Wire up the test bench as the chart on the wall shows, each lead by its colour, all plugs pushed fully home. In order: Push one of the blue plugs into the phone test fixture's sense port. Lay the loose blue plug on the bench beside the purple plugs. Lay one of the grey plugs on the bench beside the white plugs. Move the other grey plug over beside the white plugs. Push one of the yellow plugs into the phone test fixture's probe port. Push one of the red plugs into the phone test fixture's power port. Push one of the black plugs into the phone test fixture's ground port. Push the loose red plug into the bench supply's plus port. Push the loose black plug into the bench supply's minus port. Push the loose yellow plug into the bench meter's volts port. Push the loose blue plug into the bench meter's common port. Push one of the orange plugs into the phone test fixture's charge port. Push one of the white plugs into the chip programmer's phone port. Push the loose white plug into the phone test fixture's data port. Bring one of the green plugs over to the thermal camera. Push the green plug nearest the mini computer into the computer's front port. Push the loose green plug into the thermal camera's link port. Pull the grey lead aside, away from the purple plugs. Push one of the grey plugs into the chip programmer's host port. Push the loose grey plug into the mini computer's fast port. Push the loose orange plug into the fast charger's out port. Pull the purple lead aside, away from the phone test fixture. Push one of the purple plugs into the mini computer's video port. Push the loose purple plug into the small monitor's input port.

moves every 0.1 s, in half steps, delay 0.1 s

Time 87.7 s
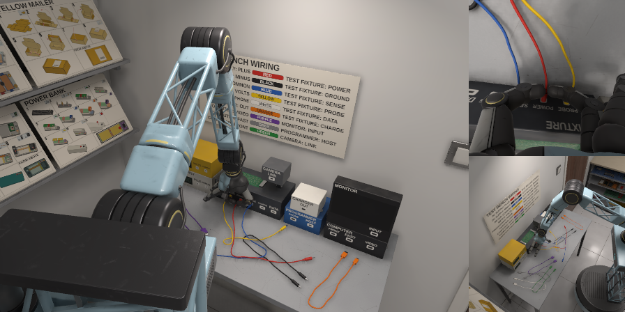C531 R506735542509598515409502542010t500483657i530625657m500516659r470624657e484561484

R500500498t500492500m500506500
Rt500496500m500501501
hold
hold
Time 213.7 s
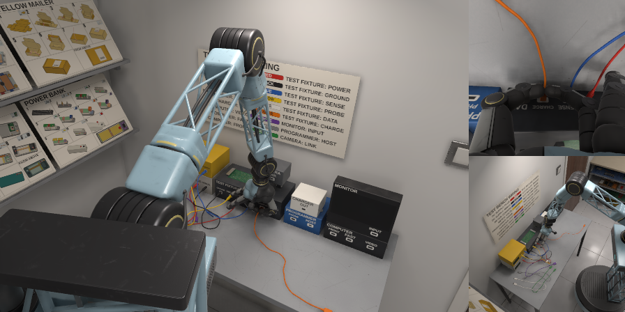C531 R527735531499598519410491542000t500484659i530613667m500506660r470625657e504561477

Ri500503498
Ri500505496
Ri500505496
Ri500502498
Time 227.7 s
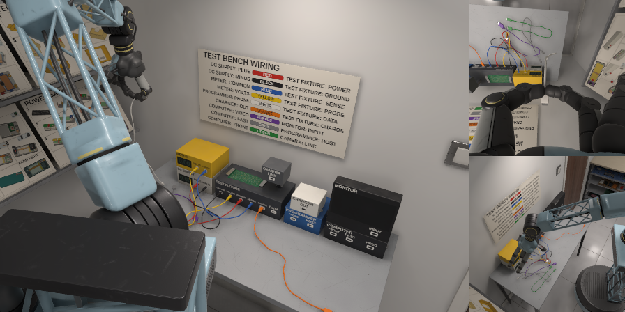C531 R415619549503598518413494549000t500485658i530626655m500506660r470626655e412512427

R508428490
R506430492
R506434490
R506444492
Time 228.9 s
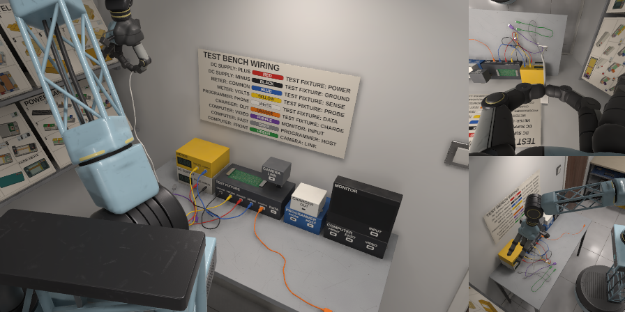C531 R417597546504598517413495549000t500485658i530626655m500506660r470626655e417507420

hold
hold
hold
hold
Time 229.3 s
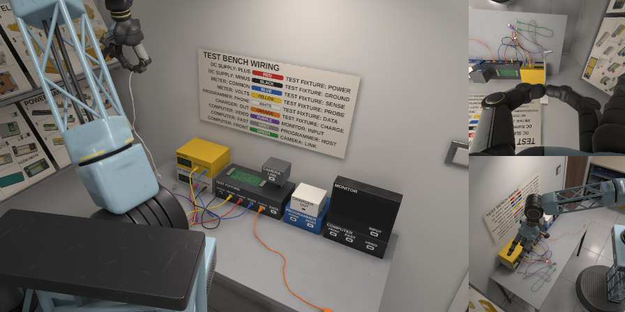C531 R417597546504598517413495549000t500485658i530626655m500506660r470626655e417507420

hold
hold
hold
hold
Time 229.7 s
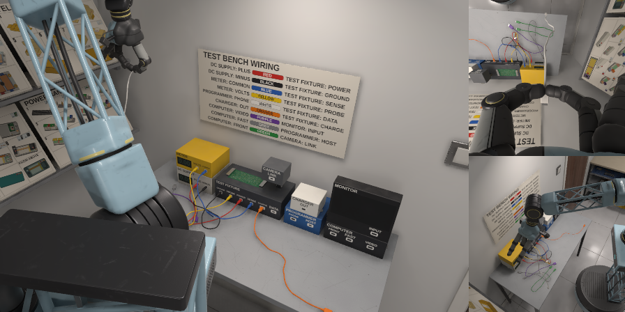C531 R417597546504598517413495549000t500485658i530626655m500506660r470626655e417507420

hold
hold
hold
hold
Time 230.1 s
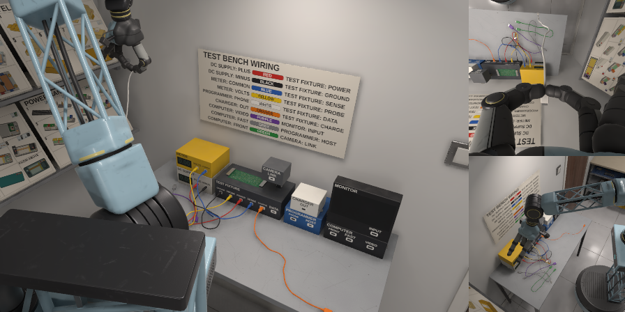C531 R417597546504598517413495549000t500485658i530626655m500506660r470626655e417507420

hold
hold
hold
hold
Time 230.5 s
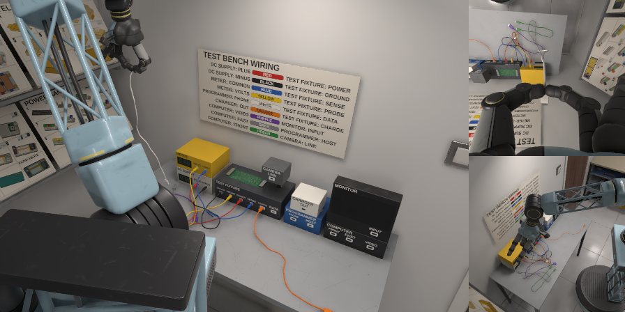C531 R417597546504598517413495549000t500485658i530626655m500506660r470626655e417507420

hold
hold
hold
hold
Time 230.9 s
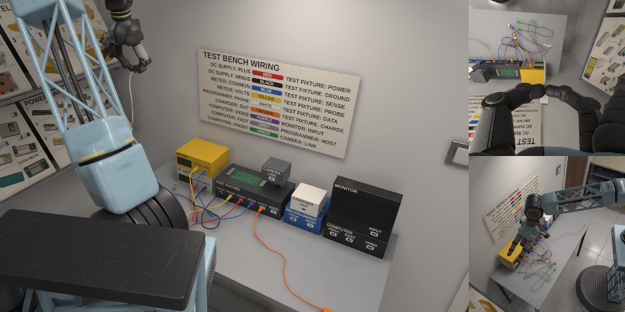C531 R417597546504598517413495549000t500485658i530626655m500506660r470626655e417507420

hold
hold
hold
hold
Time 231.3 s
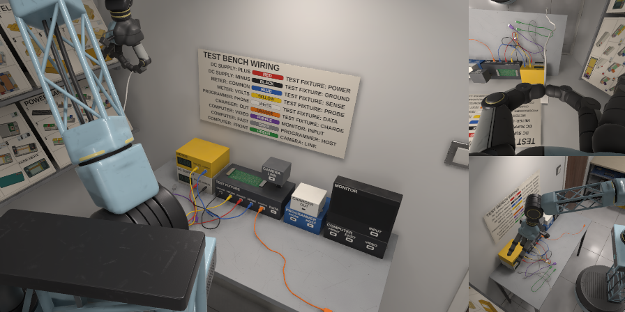C531 R417597546504598517413495549000t500485658i530626655m500506660r470626655e417507420

hold
hold
hold
hold
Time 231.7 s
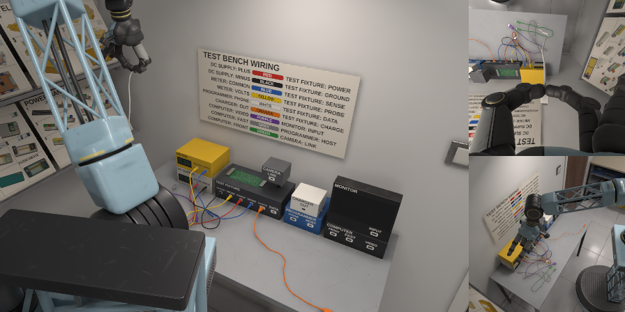C531 R417597546504598517413495549000t500485658i530626655m500506660r470626655e417507420

hold
hold
hold
hold
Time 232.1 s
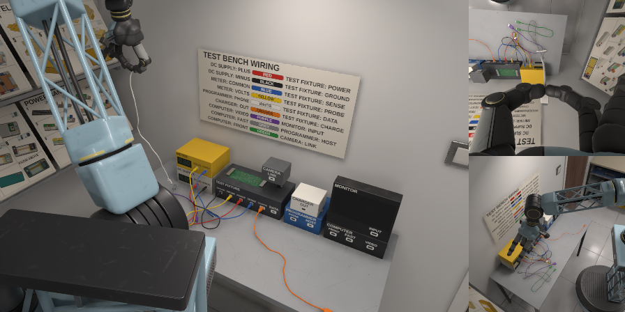C531 R417597546504598517413495549000t500485658i530626655m500506660r470626655e417507420

hold
hold
hold
hold
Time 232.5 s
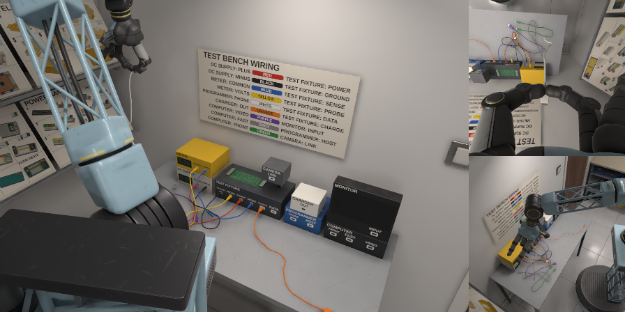C531 R417597546504598517413495549000t500485658i530626655m500506660r470626655e417507420

hold
hold
hold
hold
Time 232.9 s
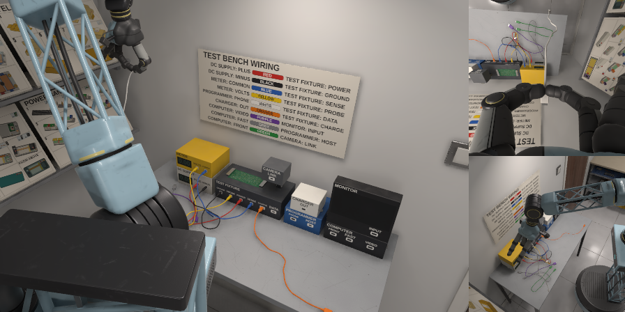C531 R417597546504598517413495549000t500485658i530626655m500506660r470626655e417507420

hold
hold
hold
hold
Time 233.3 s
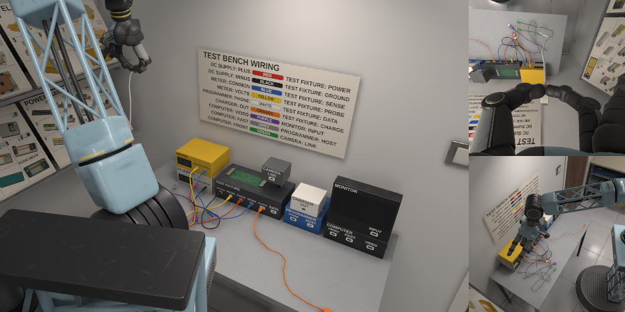C531 R417597546504598517413495549000t500485658i530626655m500506660r470626655e417507420

hold
hold
hold
hold
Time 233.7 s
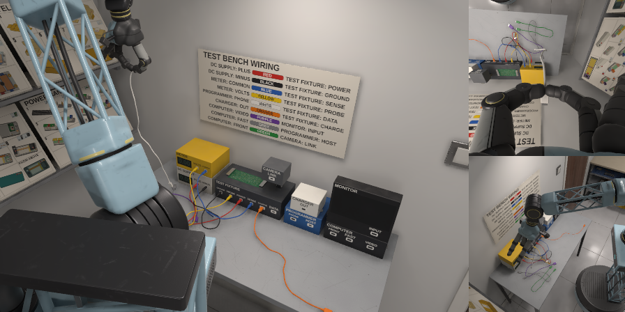C531 R417597546504598517413495549000t500485658i530626655m500506660r470626655e417507420

hold
hold
hold
hold
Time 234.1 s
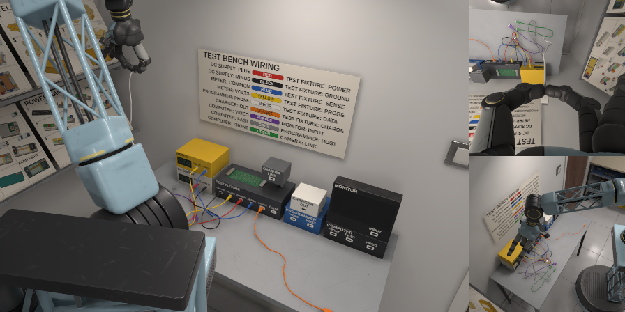C531 R417597546504598517413495549000t500485658i530626655m500506660r470626655e417507420

hold
hold
hold
hold
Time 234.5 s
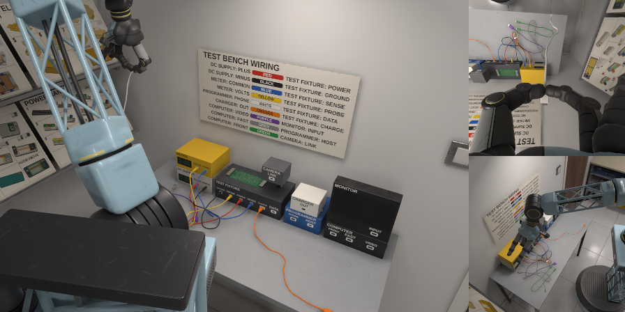C531 R417597546504598517413495549000t500485658i530626655m500506660r470626655e417507420

hold
hold
hold
hold
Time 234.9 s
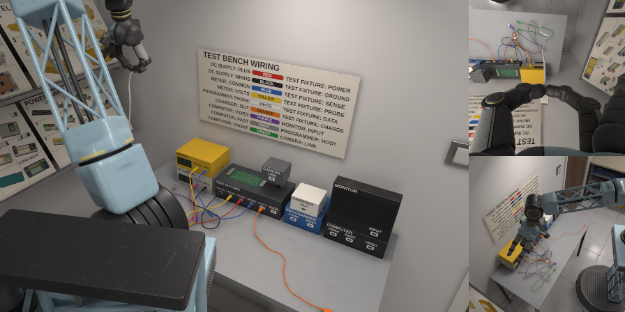C531 R417597546504598517413495549000t500485658i530626655m500506660r470626655e417507420

hold
hold
hold
hold
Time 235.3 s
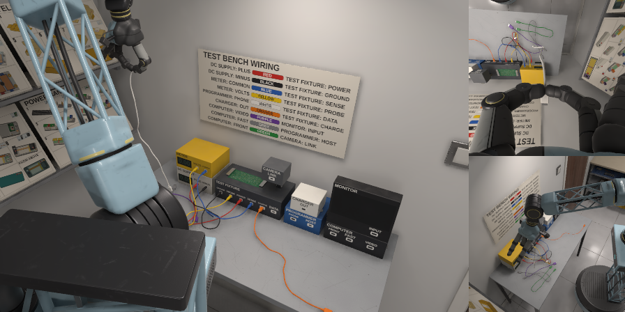C531 R417597546504598517413495549000t500485658i530626655m500506660r470626655e417507420

hold
hold
hold
hold
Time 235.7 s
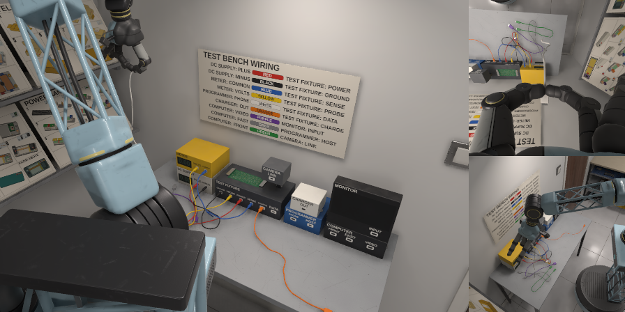C531 R417597546504598517413495549000t500485658i530626655m500506660r470626655e417507420

hold
hold
hold
hold
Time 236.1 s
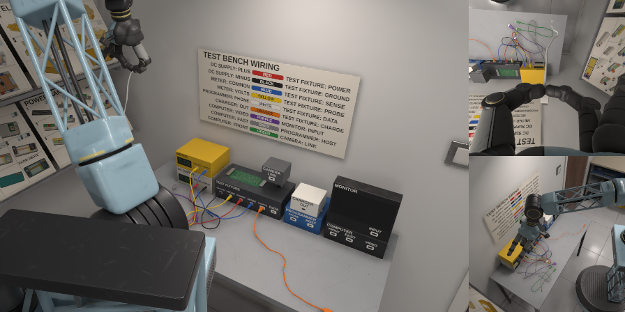C531 R417597546504598517413495549000t500485658i530626655m500506660r470626655e417507420

hold
hold
hold
R525496479
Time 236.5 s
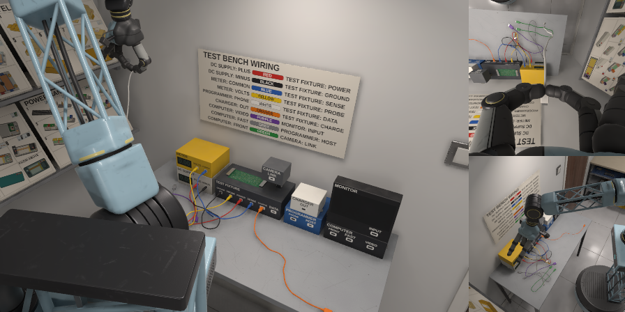C531 R417597546504598517413495549000t500485658i530626655m500506660r470626655e417507420

R551492455
R580484430
R596482419500502500500
R600484415e576454424
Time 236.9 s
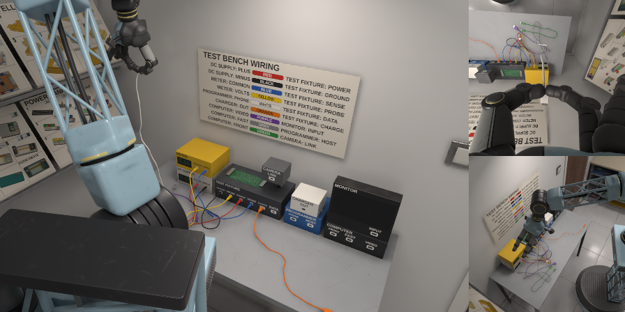C531 R428595537504598518413494549000t500485658i530626655m500506660r470626655e428499409

R602488413e580460424
R606492417e584466428
R612500421e588474434
R616506429
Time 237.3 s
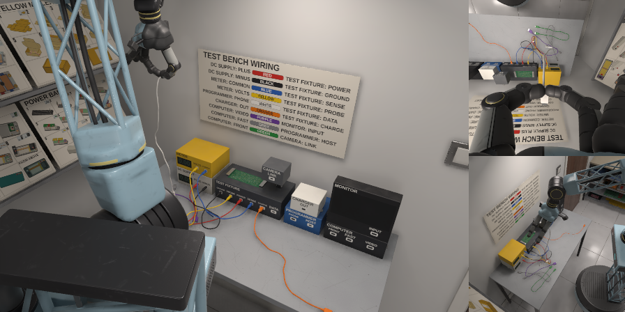C531 R453593518504598519413494550000t500485658i530626655m500506660r470626655e445491394

R618512433
R620512435
R618516435
R614528437
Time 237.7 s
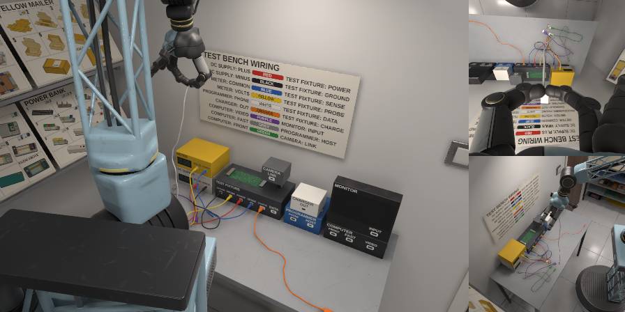C531 R477596504504598518413494550000t500485658i530626655m500506660r470626655e462489383

R606542441
R583566452
R561580466
R537576479
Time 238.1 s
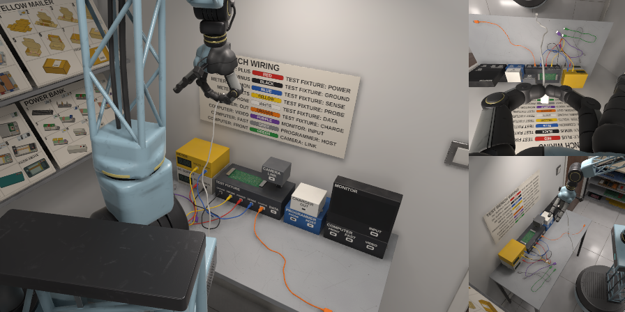C531 R494606495503598518413494550000t500485658i530626655m500506660r470626655e465489381

R522558487
R516544490500500498500
R516538490e467504533
R520548491e463506541
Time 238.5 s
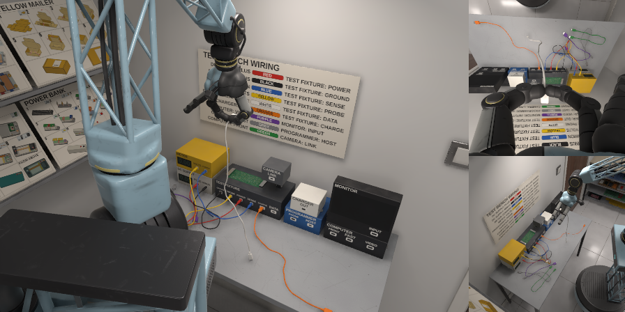C531 R499617492504598518413495550000t500485658i530626655m500506660r470626655e459489389

R524558487e463510553
R537566481e466512561
R541568479e474514563
R543568477
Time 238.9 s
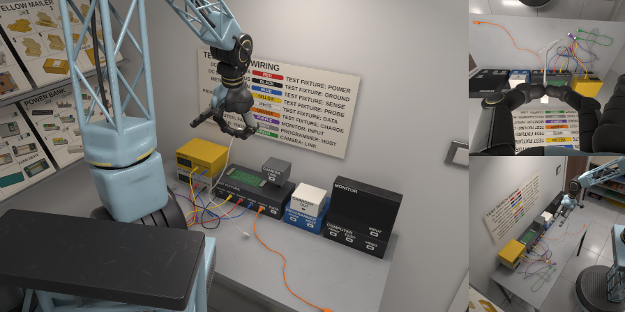C531 R505630489504598517413495550000t500485658i530626655m500506660r470626655e451492401

R543566477500500498500
R545564477
R545564477
R543564477
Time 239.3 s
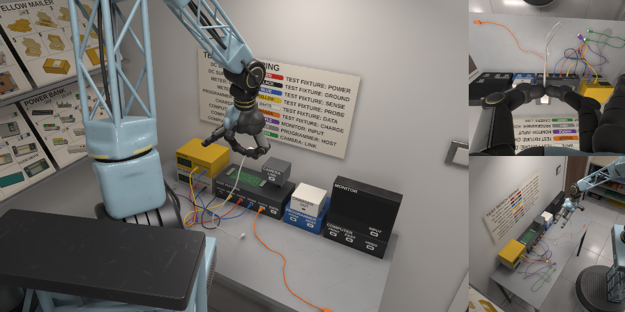C531 R513643484505598517413495550000t500485658i530626655m500506660r470626655e453496414

R543566477
R543566479e534524559
R542568483e540528563
R538570491
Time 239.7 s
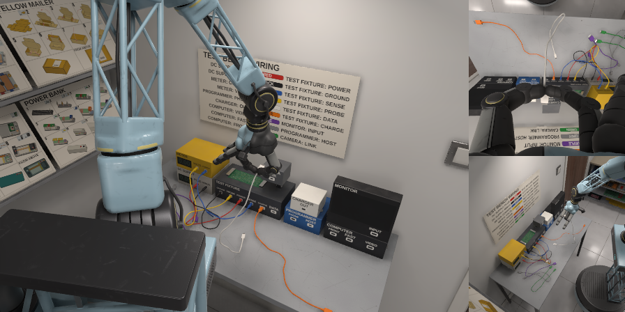C531 R522657480504598517413495550000t500485658i530626655m500506660r470626655e460501426

R538574497
R538580503
R538590515e570550572
R539598525500500498500
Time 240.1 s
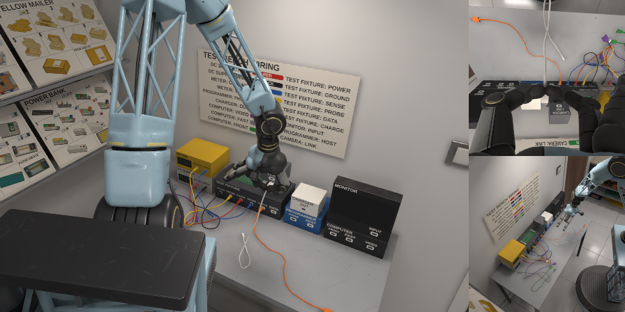C531 R530674480504598517413495550000t500485658i530626655m500506660r470626655e473509441

R539608531
R543616533e600578569
R545618537502498500500e602586565
R545618543502496500500e598592559
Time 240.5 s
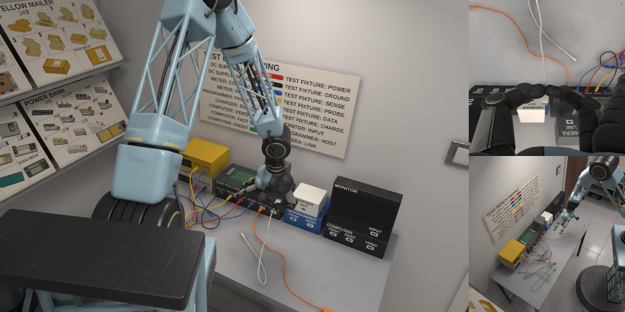C531 R540700487505599516413496550000t500485658i530626655m500506660r470626655e491526457

R547610553502492500500e585596554
R550600561502488498500e579594544
R546588561502488498500e585580520
R537578553502490498500e592568502
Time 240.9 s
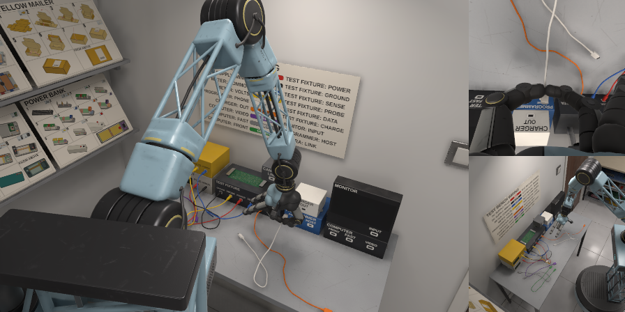C531 R549722498503599516410496544000t500485658i530626655m500506660r470626655e507546467

R525564539e582556492
R515554528e568546490
R509544520e556538489
R508532514502498500500e544528489
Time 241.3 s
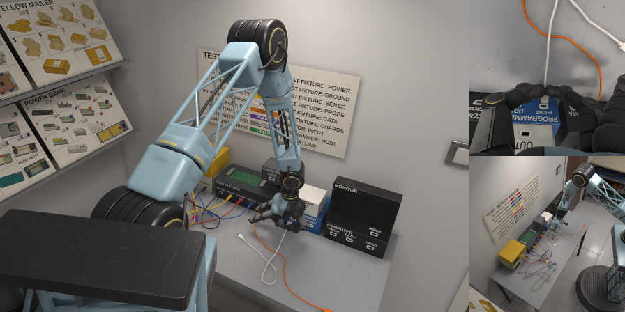C531 R552733504503599516409496542000t500485658i530626655m500506660r470626655e519556467

R506518508e530516491
R502506502502500500500e516506492
Re508498494
hold
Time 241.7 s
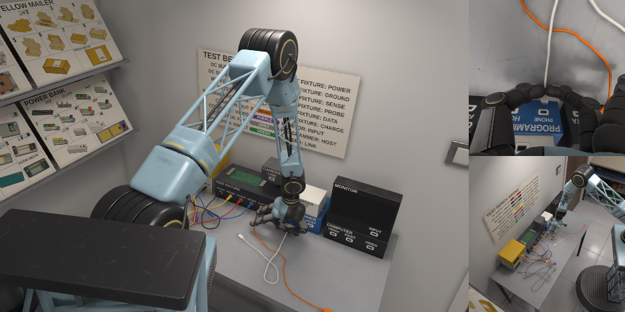C531 R553736505503598517409496541000t500485658i530626655m500506660r470626655e523558466

hold
hold
R506498510498494496500
R513494520496488492500
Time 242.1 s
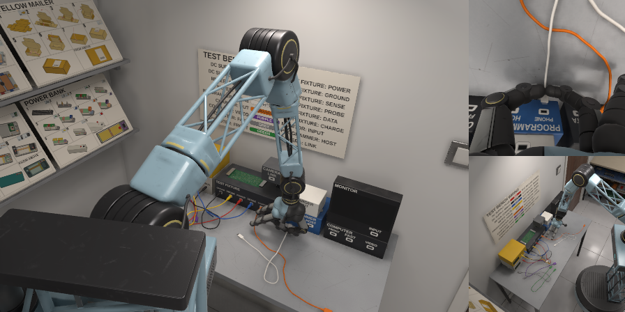C531 R553736505503598518409496541000t500485658i530626655m500506660r470626655e522558467

R515494526496486488500e459506527
R515494522496488488500e467506521
R514498514e482506514
R508500510498498496500e494506508
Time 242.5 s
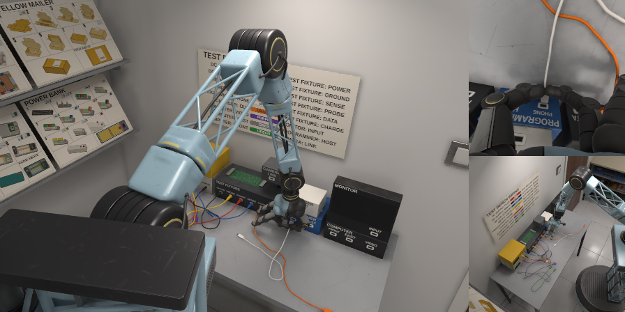C531 R557735510509598516406503533000t500485658i530626655m500506660r470626655e516560471

R502504506e502506502
R502502506
R502502504
R502498506
